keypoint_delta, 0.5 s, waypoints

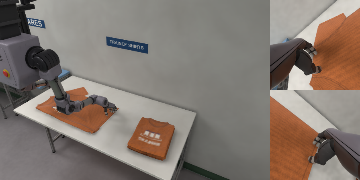R -207 1070 1319, 0 100 0, 46 0 89, 46, tips 15 17 125, 23 77 125, 5 77 125, -14 78 122, -34 77 109. L -747 1070 1612, 0 100 0, -46 0 -89, 45, tips 15 -17 124, 23 -77 125, 5 -77 125, -13 -77 121, -34 -77 109. Base. Camera 1900, 1 53 85, 100 -2 0

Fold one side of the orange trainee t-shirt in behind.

R500515501503501504499501496t500501500i500499500m500499500r500499500l500499500 L500516500502499504498499496t500500500i500501500m500501500r500501500l500501500 B500500500
